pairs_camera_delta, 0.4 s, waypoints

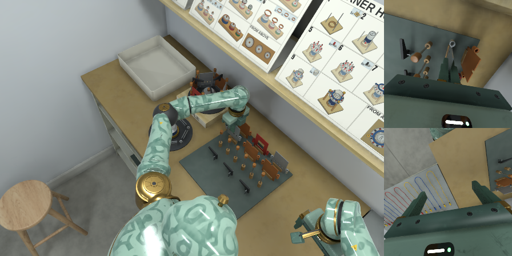R 325 316 812, 1 59 81, -45 -72 53, 110. L 182 4 1320, 2 59 81, 79 -50 35, 2. Base. Camera 1169, -1 -59 -81

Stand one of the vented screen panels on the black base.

R: position x=+0 y=+0 z=+0 | L: position x=-121 y=-60 z=+4 rotation rx=-0.4 ry=-14.6 rz=-19.3 grip=-2 | base forward=+0 left=+0 turn_left=+0.0
